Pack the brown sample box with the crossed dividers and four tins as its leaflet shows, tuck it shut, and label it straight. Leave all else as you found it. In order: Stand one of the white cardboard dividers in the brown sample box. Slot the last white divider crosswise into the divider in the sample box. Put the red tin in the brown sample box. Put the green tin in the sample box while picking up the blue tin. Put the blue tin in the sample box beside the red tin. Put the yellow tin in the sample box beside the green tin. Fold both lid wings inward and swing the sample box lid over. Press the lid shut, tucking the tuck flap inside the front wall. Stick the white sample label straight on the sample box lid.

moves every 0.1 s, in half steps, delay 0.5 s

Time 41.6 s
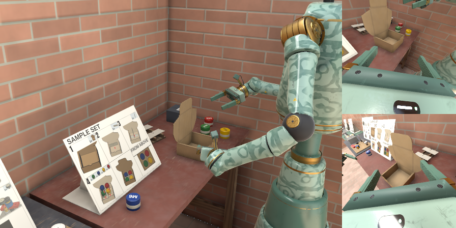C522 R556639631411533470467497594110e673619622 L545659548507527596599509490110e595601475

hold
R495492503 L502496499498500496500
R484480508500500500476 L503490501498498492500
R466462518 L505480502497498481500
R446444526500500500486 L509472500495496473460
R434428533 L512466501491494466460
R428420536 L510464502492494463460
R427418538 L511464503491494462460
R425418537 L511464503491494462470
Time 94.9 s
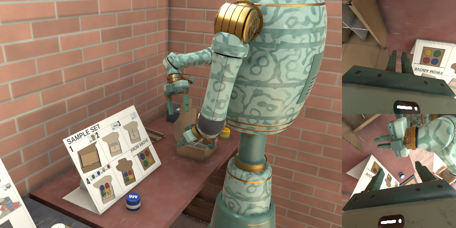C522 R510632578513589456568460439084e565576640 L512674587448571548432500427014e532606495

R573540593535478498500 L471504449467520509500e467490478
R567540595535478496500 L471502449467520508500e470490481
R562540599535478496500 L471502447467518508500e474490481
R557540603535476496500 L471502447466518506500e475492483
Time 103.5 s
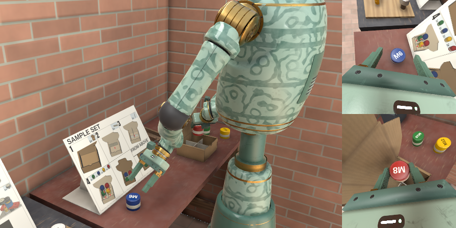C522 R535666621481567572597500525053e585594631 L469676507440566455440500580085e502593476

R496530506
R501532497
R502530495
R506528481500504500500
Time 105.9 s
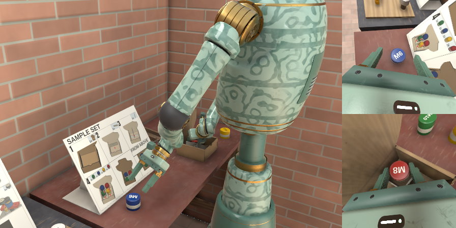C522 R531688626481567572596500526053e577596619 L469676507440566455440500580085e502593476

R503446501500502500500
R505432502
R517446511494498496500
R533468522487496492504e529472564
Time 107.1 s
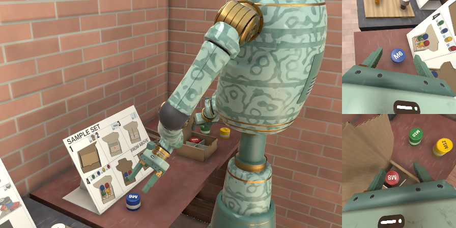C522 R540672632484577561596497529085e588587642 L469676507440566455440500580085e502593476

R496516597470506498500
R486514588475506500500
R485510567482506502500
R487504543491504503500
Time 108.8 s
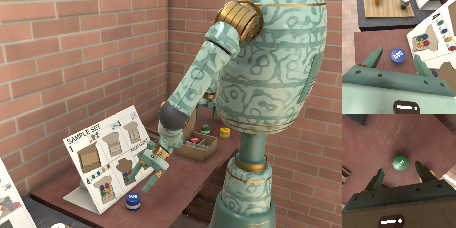C522 R550676670496599514596500527085e598566661 L469676507440566455439500580085e502593476

R501528497 L492528494
R502540499500500500497 L489536493500500500497
R502546499 L487542492
R502544499 L487540492
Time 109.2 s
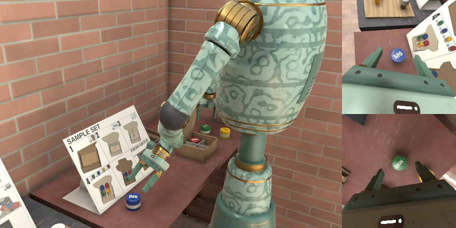C522 R550676670496599514596500527085e598566661 L469676507440566455439500580083e502593476

R502534499 L492530494
R502522499 L494520496
R502510499
L500502500
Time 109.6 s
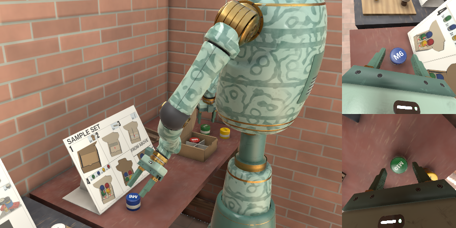C522 R550682670496599513596500527070e596570659 L467681506440566455439500580070e503594479

R500500500
R500500500500500500460 L500500500502500499460
R500500500500500500460 L500500500502500499460
R500498500500500500460 L500498500500500500460
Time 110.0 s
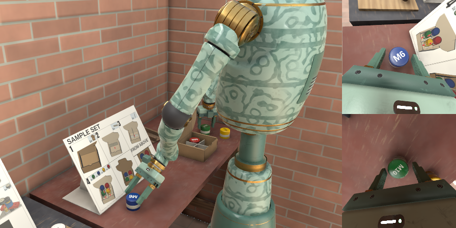C522 R551690670496599513596500527070e593575654 L464688504440566455439500580070e504595484

R502498499500500500490 L500498500500500500490
R500498500500500500490 L500498500500500500490
R500498500500500500490 L500498500500500500490
hold
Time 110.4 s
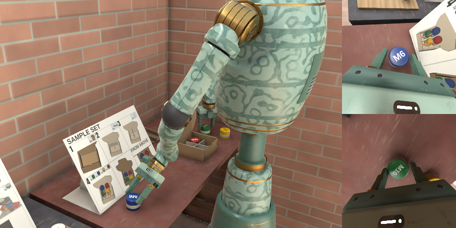C522 R550690670496599513596500527062e592576654 L464688504440567455439500580062e504595484

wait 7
R500492500 L502492499
R500482500 L502482499e487492488
R502468493e512472521 L499468498
R503452480 L497454499
R504442456497498499500 L499456498
R507442430495498498500 L501472497
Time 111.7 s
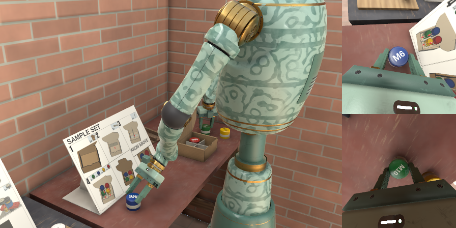C522 R550690670497599513596500527053e592576654 L464688505441567455439500580053e504595484

R506450409492498496500 L502486499
R503458395492498496500 L500494500
R496464391495498498500
R489466389495498498500
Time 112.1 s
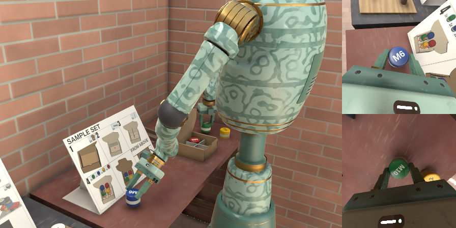C522 R551684668496599514596500527053e595570658 L464682505441567455439500580053e501593479

R476472390497500499500
R464482392
R456494393503502501500
R455502395505504502500
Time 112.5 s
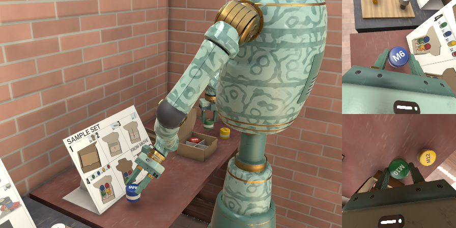C522 R552673651498600510596499529053e600565662 L465678504441567455439500579053e500591476

R458506405505504502500e434540451
R465506419505502502500
R476504443503502503500
R489502468
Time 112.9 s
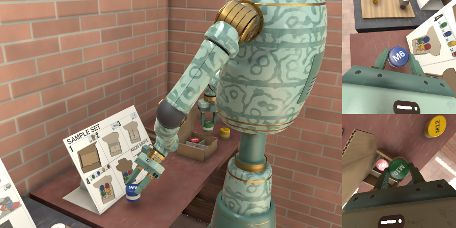C522 R547667628499600508596499529053e594569659 L465678504441567455439500579053e500592476

R496500489
hold
hold
hold
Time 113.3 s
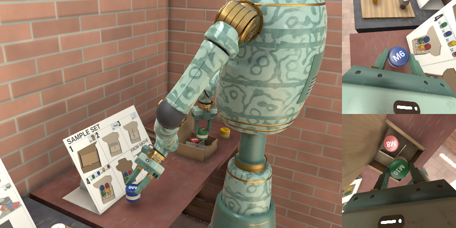C522 R539668608498599512596499527053e581577649 L464678504441567455439500580053e500592476

hold
R502504495502500499500
R505512490
R504516486
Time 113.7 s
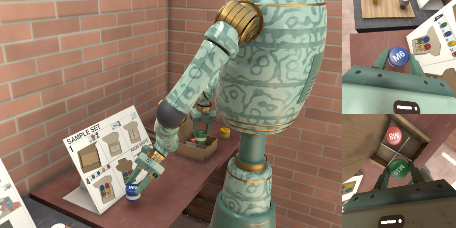C522 R537669604497599513597500526053e579579646 L464678504441567455439500580053e500592476

R504516486
R504522492501500502500
R503530497
R500532500
R499530503
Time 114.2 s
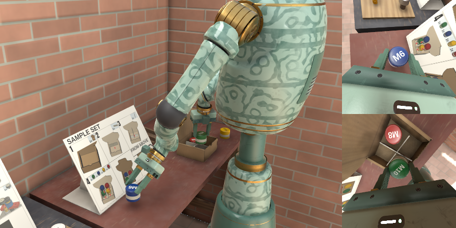C522 R538671603497599514597499526053e579580645 L464678504441567455439500580053e500592476

R497528520
R494524536
R496516531
R500510511
